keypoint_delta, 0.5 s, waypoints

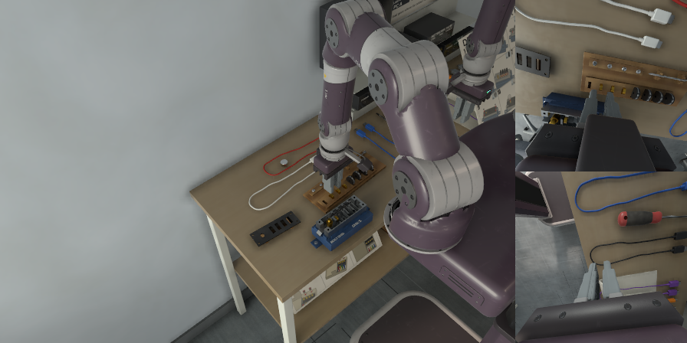R 485 816 920, 0 100 -1, -60 1 80, 12. L 107 872 748, 0 100 1, 78 0 63, 17. Base. Camera 940, -8 73 68, 99 11 0

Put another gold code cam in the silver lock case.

R500500500 L499533500 B500500500
